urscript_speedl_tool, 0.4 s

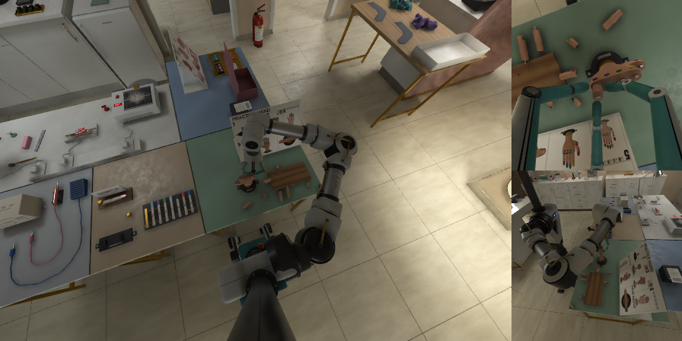R -15 814 347, -1 100 -4, -88 1 48, 27, tips 0 -20 200, 17 10 199, -17 10 200. Base. Camera 1001, 0 92 40, 100 0 0

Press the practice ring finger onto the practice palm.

speedl(in_tool([0.002, 0.000, -0.054, 0.00, 0.00, 0.00]), a=5)
rq_move(215)
set_thumb([0.000, 0.000, 0.000])
set_index([0.000, 0.000, 0.000])
set_middle([0.000, 0.000, 0.000])
set_base([0.000, 0.000, 0.000])
